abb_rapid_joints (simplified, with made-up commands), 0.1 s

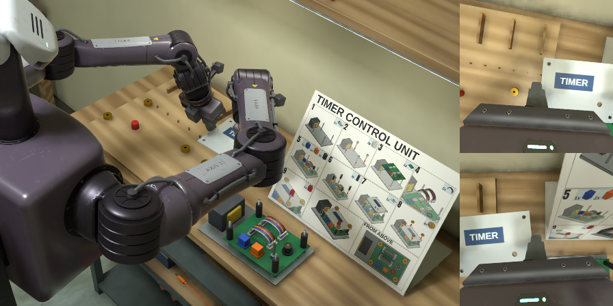R joints 80 10 -93 52 -67 -19 134, 663 -70 111, 33 -3 -94, -8 -100 1, 0. L joints 79 16 -90 53 -65 -17 119, 676 111 112, 32 -1 -95, -7 -100 -1, 0. Torso joints 762. Base. Camera -437 -819 1307, 59 46 -66, 61 -79 0
T_ROB_R: MoveAbsJ [80.2,9.5,-92.7,52.0,-67.2,-19.2,134.0], v10, fine, tool0;
T_ROB_R: g_MoveTo 0.0;
T_ROB_L: MoveAbsJ [79.2,16.3,-90.1,53.3,-64.9,-16.8,119.3], v10, fine, tool0;
T_ROB_L: g_MoveTo 0.0;
Set_torso [762.0];
Set_base [0.0,0.0,0.0];

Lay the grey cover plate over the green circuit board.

T_ROB_R: MoveAbsJ [80.1,8.6,-92.6,51.0,-66.9,-18.7,133.6], v100, fine, tool0;
T_ROB_R: g_MoveTo 0.1;
T_ROB_L: MoveAbsJ [79.0,16.1,-89.9,52.8,-64.5,-16.1,118.7], v150, fine, tool0;
T_ROB_L: g_MoveTo 0.1;
Set_base [-11.3,-13.9,0.3];
